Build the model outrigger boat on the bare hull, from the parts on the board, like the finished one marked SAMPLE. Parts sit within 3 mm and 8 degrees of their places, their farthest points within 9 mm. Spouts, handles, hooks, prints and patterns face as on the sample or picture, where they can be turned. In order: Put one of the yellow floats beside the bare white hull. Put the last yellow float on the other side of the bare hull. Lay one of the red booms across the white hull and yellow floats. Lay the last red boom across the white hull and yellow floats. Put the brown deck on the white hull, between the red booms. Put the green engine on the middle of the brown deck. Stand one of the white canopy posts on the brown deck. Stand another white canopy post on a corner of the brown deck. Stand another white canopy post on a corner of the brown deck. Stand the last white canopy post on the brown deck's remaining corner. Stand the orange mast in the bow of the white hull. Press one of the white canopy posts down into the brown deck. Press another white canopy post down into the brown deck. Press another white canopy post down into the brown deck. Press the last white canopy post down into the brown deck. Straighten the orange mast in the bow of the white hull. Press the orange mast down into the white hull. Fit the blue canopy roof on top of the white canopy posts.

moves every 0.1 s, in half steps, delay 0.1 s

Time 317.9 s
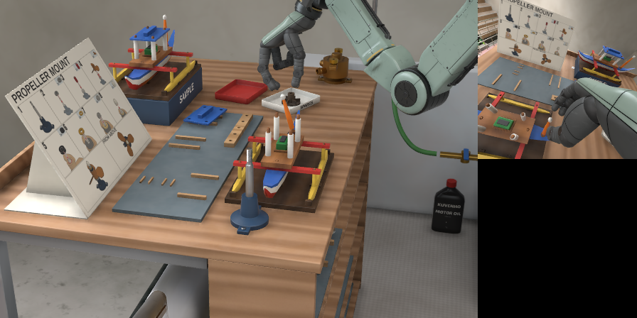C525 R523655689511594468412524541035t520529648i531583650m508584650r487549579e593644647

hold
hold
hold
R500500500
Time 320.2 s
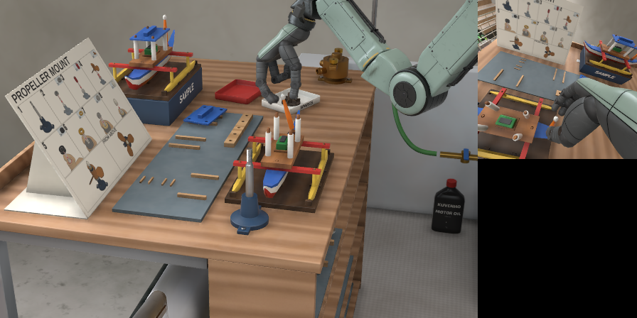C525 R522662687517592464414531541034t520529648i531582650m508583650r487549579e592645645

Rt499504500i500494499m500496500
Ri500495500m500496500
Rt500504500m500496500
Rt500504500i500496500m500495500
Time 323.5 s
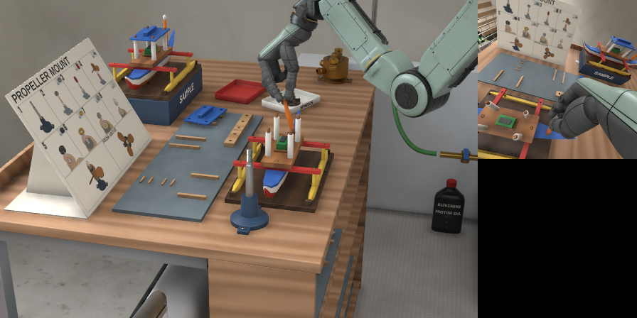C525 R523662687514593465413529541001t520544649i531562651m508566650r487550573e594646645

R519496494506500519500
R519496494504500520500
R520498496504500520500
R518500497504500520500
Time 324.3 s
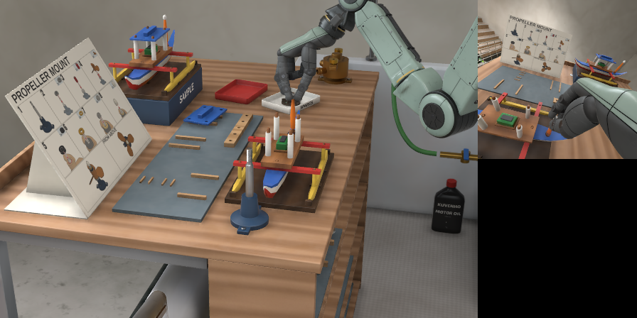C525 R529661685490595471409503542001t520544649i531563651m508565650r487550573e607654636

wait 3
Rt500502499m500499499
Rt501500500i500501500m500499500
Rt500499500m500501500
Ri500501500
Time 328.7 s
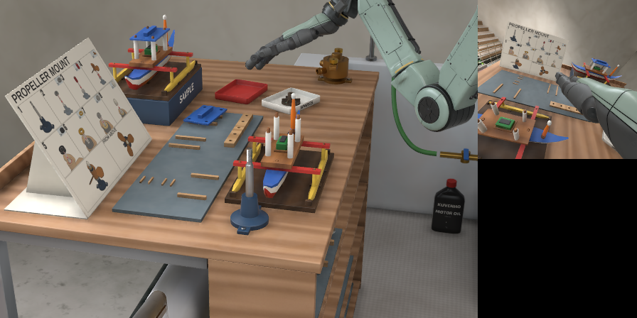C525 R530654688489595471409502542035t571623588i534672616m506683622r478671619e605652640

R493512497514506508500t499501500
R491514496516506509500
R491516496518506509500
R489516496518508509500
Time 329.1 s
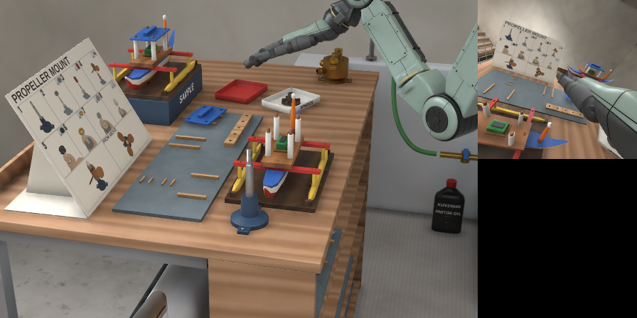C525 R528657688482597482411492546034t569624589i534672616m506684622r477673617e608655634

R489516496518508511500
R489516496518506511500
R489516496518506511500
R489518496518508509500
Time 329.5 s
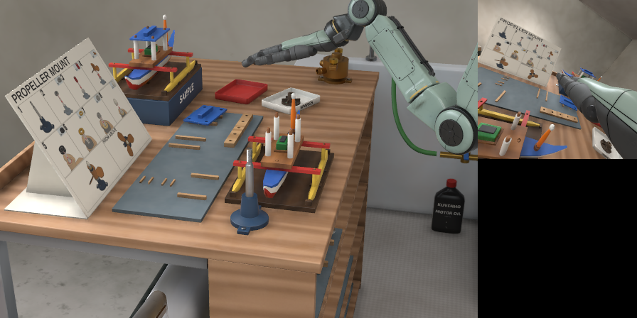C525 R525660688474597496415479549034t569624589i534672616m506684622r477673617e614658625

R491518496518508509500
R489516496518506511500
R489516496518506511500
R489518496516508511500
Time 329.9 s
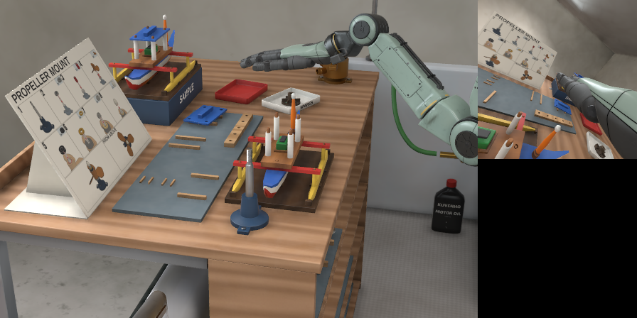C525 R522664687467594511420466549034t569624589i534672616m506684622r477673617e619661616

R489524496516508509500
R489532496516506509500
R491538498514504508500
R498540498
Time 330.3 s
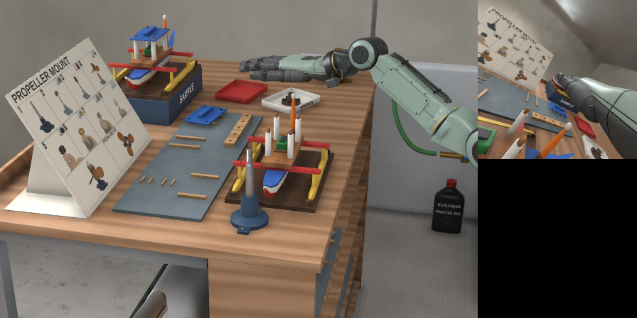C525 R520670687462589524425455549034t569624589i534672616m506684622r477673617e625662609

R500532500
R500520502
R500510500
hold
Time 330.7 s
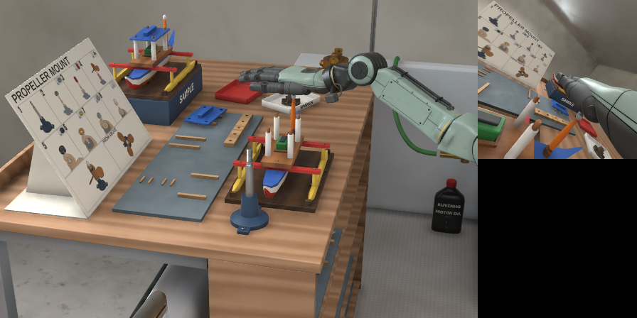C525 R519676687461589525426453548034t569624589i534672616m506684622r477673617e628662607

hold
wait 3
R500502500
R500506502
R500510502
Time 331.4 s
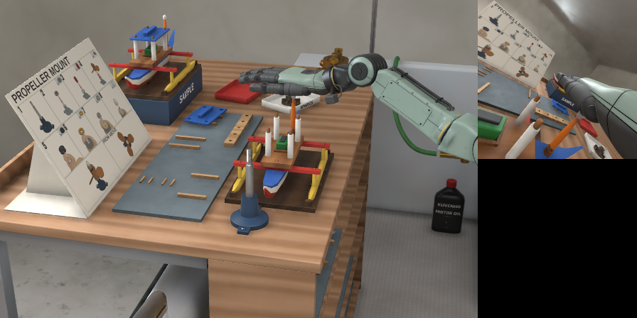C525 R519676687461589525426453548034t569624589i534672616m506684622r477673617e628662606

R500512500
R500512500
R500510500
R500508500
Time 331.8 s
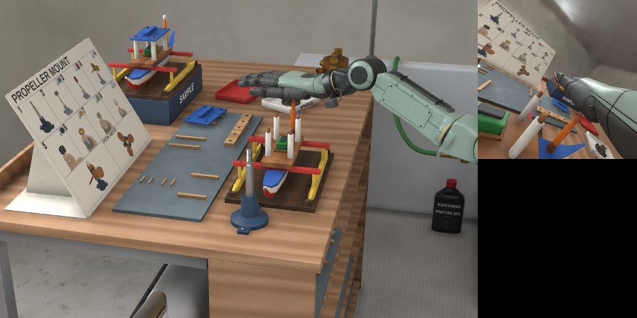C525 R519679687461589525426453548034t569624589i534672616m506684622r477673617e629662606

R500508500
R500508500
R500506500
R500506500
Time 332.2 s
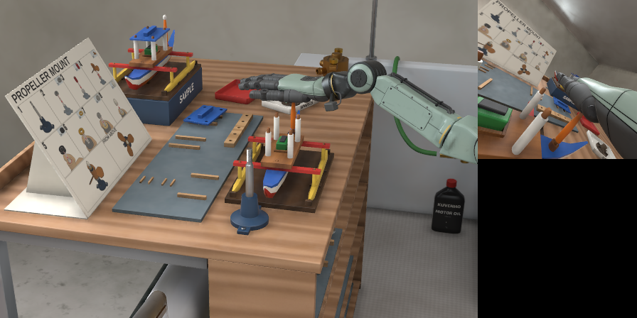C525 R519680687461589525426454548034t569624589i534672616m506684622r477673617e629662606

R500506500
R500506500
R500506500
R500508500
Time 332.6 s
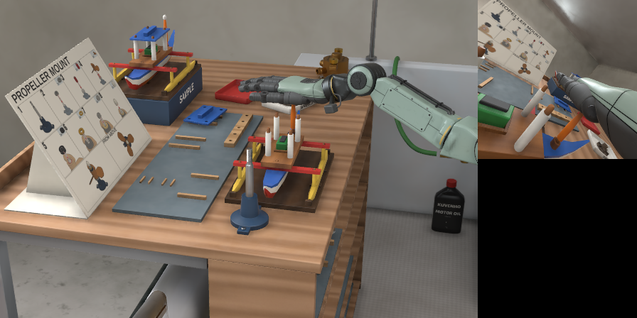C525 R519682688461589525426454548034t569624589i534672616m506684622r477673617e629662606

R500508500
hold
R500502498
hold
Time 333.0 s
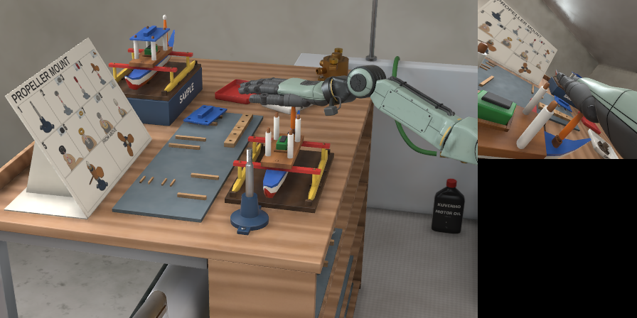C525 R519683687461589525426454548034t569624589i534672616m506684622r477673617e629662606

R500502500
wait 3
R500502500
R500504500
R500506500
R500508500
R500510500
R500510500
R498500500
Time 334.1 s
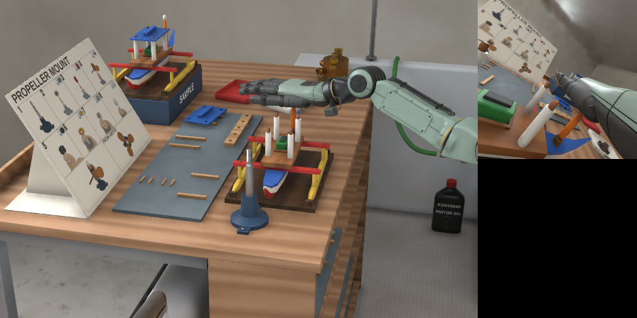C525 R519683687461589526426454548034t569624589i534672616m506684622r477673617e629662606

R500500500
hold
R500502500
hold
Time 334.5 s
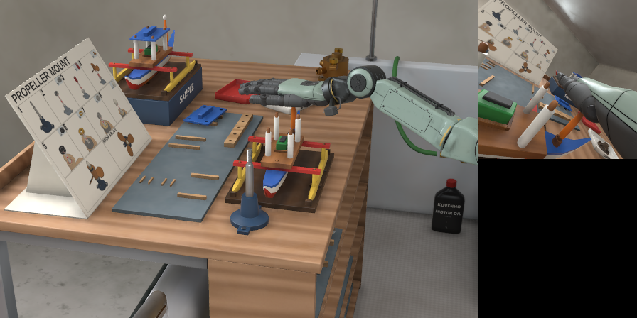C525 R519683687461589525426454548034t569624589i534672616m506684622r477673617e629662606

hold
R498504500500500502500
R498506498
R500508498500500502500
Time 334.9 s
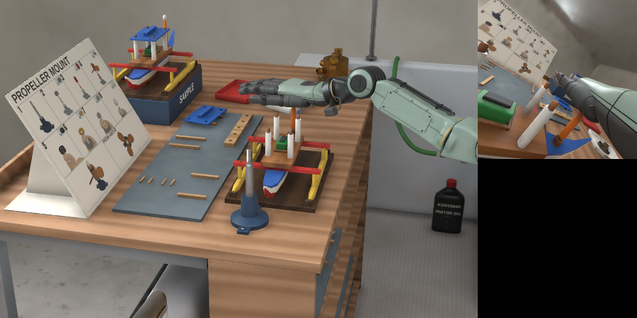C525 R519683687461588526426453548034t569624589i534672616m506684622r477673617e629662605

R500510500
R500512500
R500514500
hold
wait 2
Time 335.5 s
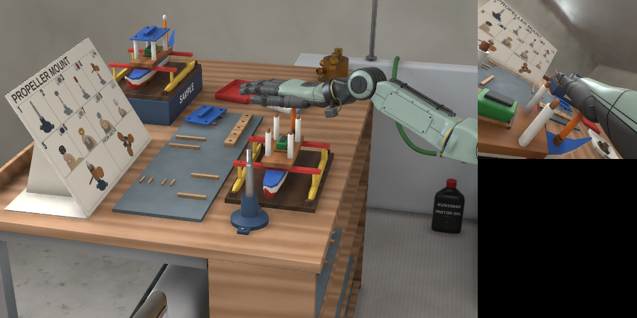C525 R519683687461588526426453548034t569624589i534672616m506684622r477673617e630662605

R498514500500500502500
hold
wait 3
R498518498
R498520498
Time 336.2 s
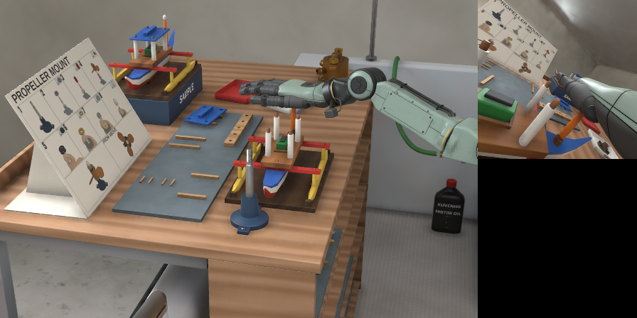C525 R519684687461588526426453548034t569624589i534672616m506684622r477673617e630662605

R500522500
R500524500
R498524500
R498526498
